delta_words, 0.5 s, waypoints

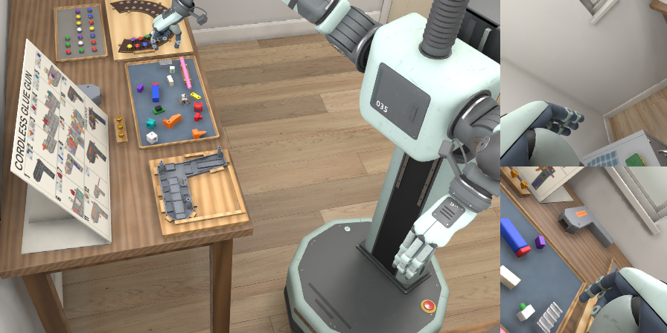R -195 1022 1420, 0 100 -1, -98 0 -21, 29, tips 13 11 104, 13 68 105, 5 37 63, -9 34 55. L 313 790 563, 0 100 0, 80 0 60, 81, tips 13 10 103, 18 -89 104, 3 -89 105, -11 -90 102. Base. Camera 1096, 3 73 68, 100 -4 0

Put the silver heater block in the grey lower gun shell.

R left 5 down 52 near 6 tipaway 0 close 1t500500500i500500500m500500500r500500500 L right 0 B500500500
